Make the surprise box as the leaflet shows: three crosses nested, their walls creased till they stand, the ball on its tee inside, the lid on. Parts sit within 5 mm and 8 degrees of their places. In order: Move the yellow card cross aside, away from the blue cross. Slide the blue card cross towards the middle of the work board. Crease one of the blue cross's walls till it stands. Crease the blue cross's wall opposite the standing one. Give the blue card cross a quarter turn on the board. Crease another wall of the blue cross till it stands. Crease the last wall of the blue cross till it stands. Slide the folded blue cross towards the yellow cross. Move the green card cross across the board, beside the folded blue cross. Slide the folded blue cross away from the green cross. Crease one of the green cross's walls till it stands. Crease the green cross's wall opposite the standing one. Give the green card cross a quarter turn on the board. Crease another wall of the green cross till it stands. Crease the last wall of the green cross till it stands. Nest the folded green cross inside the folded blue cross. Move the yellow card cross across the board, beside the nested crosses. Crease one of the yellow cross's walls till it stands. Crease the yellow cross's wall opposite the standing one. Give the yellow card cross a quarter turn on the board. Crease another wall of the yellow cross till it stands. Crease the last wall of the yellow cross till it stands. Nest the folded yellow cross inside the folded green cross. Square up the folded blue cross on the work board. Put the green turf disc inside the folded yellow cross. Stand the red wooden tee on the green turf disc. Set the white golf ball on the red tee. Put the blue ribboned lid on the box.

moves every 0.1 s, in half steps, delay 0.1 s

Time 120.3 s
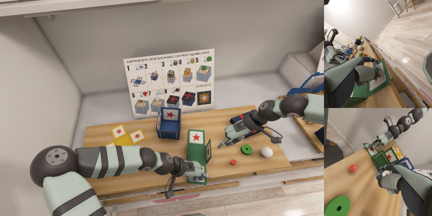C552 R566660325507600501401507487000t528565580i524592602m504534554r492531550e636580291 L523675295510599501401510488000t528434579i524407601m505466554r491469549e437591277

L417500504e446506438
L419500516
L420500526
L426500537501500502500
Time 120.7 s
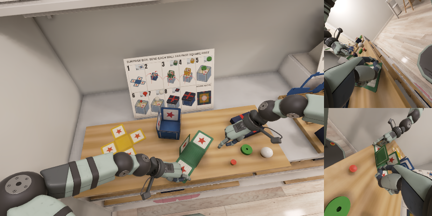C552 R566660325507600501401507487000t528565580i524592602m504534554r492531550e636580291 L503675296511599501401511488000t528434579i524407602m505466554r491469549e423592261

L431500546i499502501
L438500556
L449498557
L473490534
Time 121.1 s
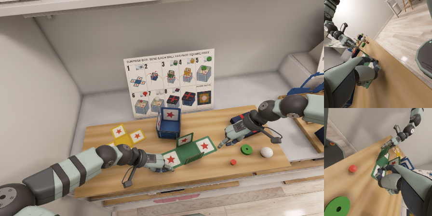C552 R566660325507600501401507487000t528565580i524592602m504534554r492531550e635580291 L489675305511599501401511488000t528434579i524407602m505466554r491469549e422591259

R501502497 L496482508i500502501
R501520496 L527482512502500499500
R501540496 L552488529501500497500i500499500
R502542499 L564494542i500499499
